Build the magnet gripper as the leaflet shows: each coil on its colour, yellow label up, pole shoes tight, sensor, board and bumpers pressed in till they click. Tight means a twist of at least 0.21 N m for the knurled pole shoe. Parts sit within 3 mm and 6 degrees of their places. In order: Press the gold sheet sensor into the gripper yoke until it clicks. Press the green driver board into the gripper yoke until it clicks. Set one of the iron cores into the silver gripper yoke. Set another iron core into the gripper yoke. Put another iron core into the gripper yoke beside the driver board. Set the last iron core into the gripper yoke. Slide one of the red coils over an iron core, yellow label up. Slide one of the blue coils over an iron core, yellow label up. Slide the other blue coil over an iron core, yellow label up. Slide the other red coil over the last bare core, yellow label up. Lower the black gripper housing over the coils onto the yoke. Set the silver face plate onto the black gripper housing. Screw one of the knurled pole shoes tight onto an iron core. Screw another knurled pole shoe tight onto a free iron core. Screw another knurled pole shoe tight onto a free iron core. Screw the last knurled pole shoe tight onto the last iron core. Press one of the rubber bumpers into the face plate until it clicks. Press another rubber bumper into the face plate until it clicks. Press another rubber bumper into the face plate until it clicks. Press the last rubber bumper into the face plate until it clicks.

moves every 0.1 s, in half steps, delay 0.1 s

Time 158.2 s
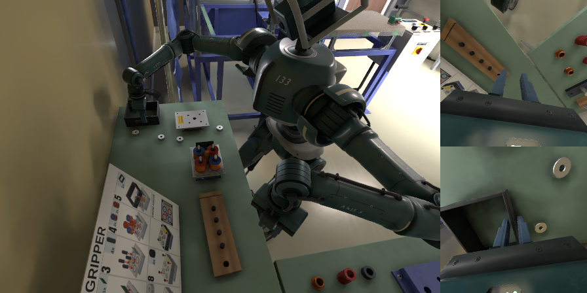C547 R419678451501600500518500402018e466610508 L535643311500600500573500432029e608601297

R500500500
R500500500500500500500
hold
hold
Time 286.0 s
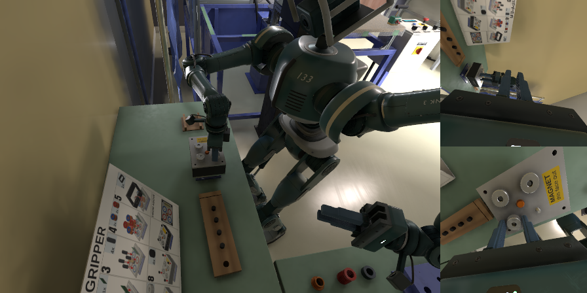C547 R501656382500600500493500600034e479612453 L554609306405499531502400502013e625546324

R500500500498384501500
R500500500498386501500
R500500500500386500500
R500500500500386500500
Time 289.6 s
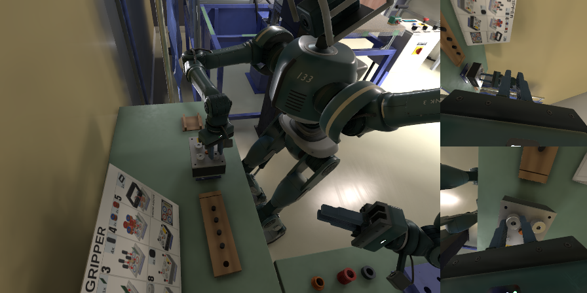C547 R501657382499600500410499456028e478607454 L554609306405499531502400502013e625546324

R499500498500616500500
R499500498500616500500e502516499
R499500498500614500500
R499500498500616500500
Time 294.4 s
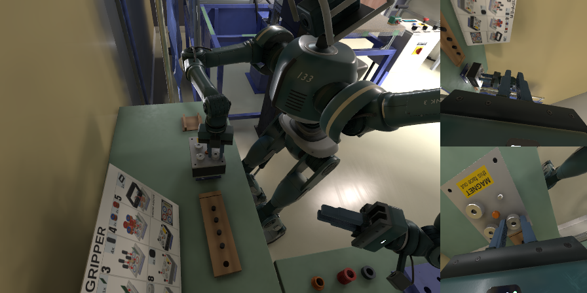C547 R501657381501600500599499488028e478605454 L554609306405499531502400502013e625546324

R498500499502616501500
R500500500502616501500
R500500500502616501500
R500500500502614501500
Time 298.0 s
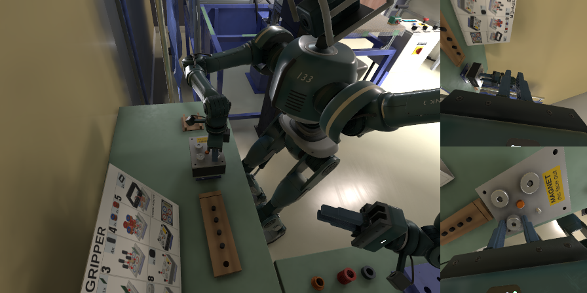C547 R501657382500600500494500600034e479612454 L554609306405499531502400502013e625546324

R500500500500384500500
R500500500498384499500
R500500500498384499500
R500500500498384501500
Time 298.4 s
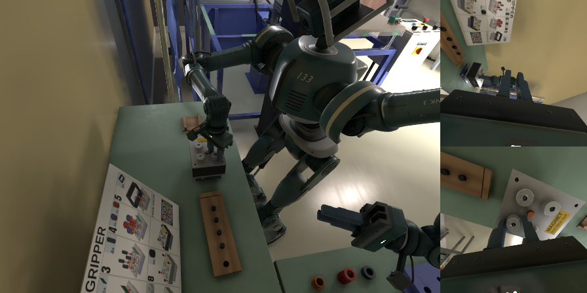C547 R501657382500600500422500563034e479610454 L554609306405499531502400502013e625546324

R501500498498386501500
R500500500498384499500
R500500500500384500500
R500500500500386500500
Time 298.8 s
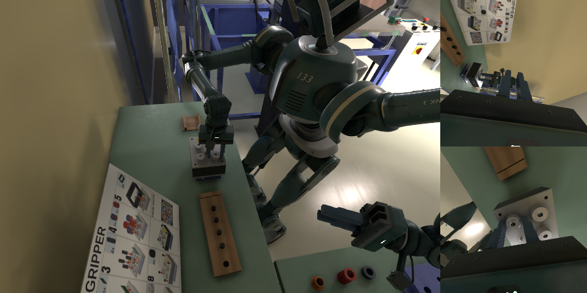C547 R501657382500600500401500485034e478608454 L554609306405499531502400502013e625546324

R501500498498386499500
R500500500498386499500
R500500500498384499500
R500500500498384499500
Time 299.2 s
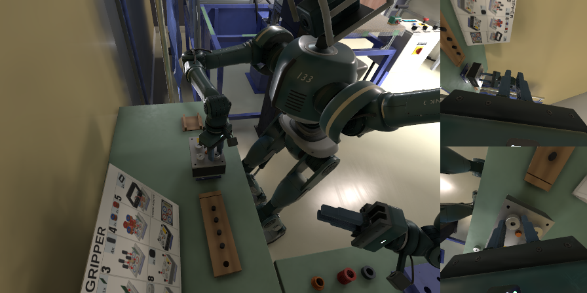C547 R501657382500600500443500418034e478607454 L554609306405499531502400502013e625546324

R500500500498384499500
R500500500498386501500
R500500500499386502500
R500500500500384500500
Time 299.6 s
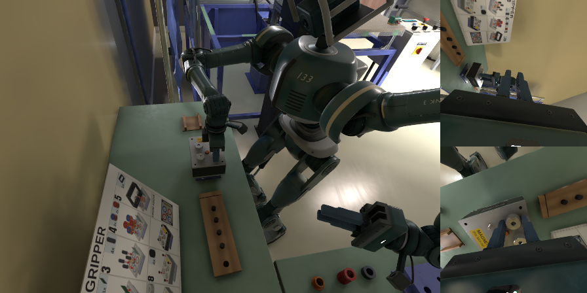C547 R501657381500600499522499402034e478606454 L554609306405499531502400502013e625546324

R500500500500384500500
R500500500498384499500
R500500500498384499500
R500500500498384499500
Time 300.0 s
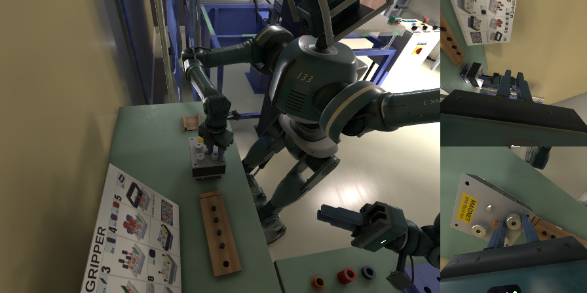C547 R501657382500600500586499450034e478605454 L554609306405499531502400502013e625546324

R500500500500400500466
R500500500500478500500
R500500500502560501500
R498500501500606500500
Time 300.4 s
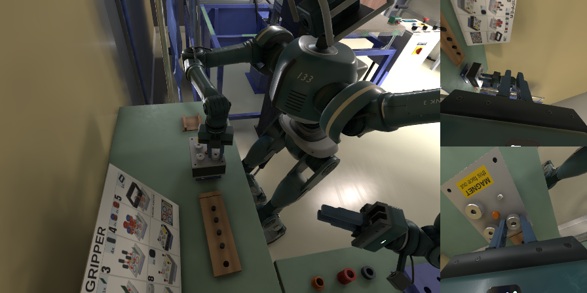C547 R501657381501600500599499488028e478605454 L554609306405499531502400502013e625546324

R498500499502616501500
R500500500502618501500
R500500500502616501500
R500500500500614500500
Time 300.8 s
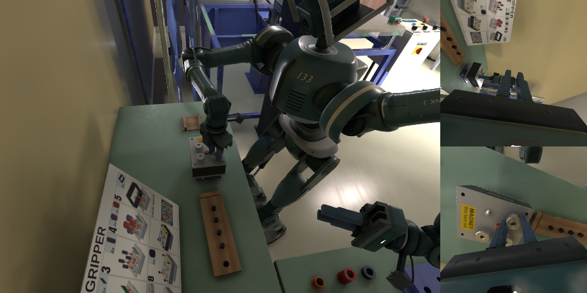C547 R501657382500600500559500419028e478606454 L554609306405499531502400502013e625546324

R500500500502614501500
R500500500502616501500
R500500500502616501500
R500500500502616501500
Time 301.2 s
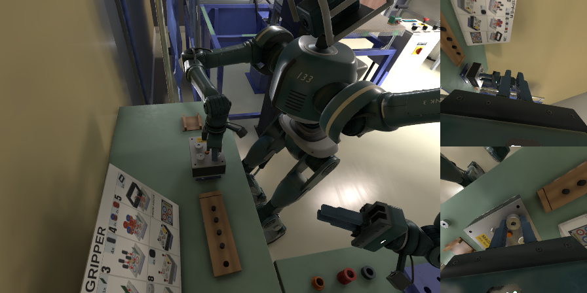C547 R501657382500600499481499402028e478606454 L554609306405499531502400502013e625546324

R500500500502614501500
R499500498502614499500
R499500498501616498500
R499500498500616500500e502516499
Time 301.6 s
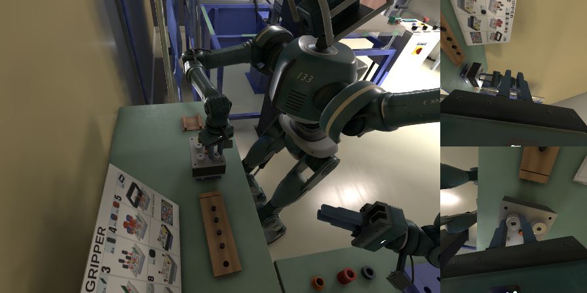C547 R501657382500600500410500456028e478607454 L554609306405499531502400502013e625546324

R499500498500614500500
R499500498502616501500
R499500498502616501500
R499500498500616500500
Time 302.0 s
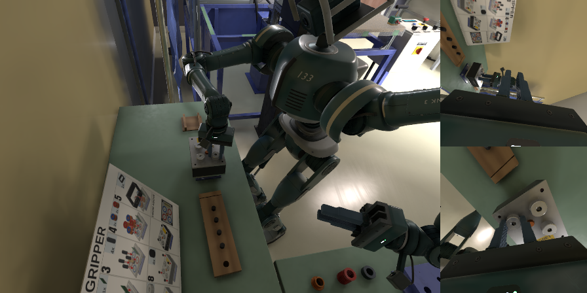C547 R501657382500600501403500526028e479610454 L554609306405499531502400502013e625546324

R496500499500616500500
R496500499502616501500
R496500499502616501500
R496500499501616502500
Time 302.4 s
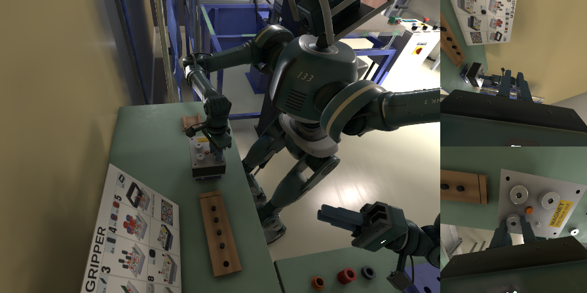C547 R502657382501600501454500589028e479611454 L554609306405499531502400502013e625546324

R496500499501616502500
R496500499502614501500
R496500499502614501500
R496500501502616501500
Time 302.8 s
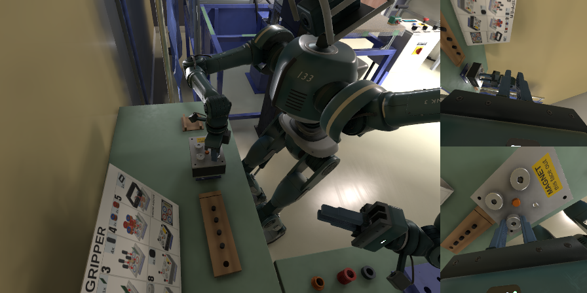C547 R502657382500600500533500594028e479613454 L554609306405499531502400502013e625546324

R498500501502608501500
R498500501502570499500
hold
R498500501502506501500
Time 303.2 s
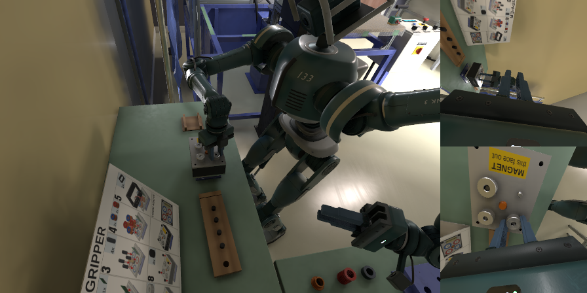C547 R502658381500600500582500557028e480615454 L554609306405499531502400502013e625546324

hold
hold
R498500501500454500510
R498500501500408500506
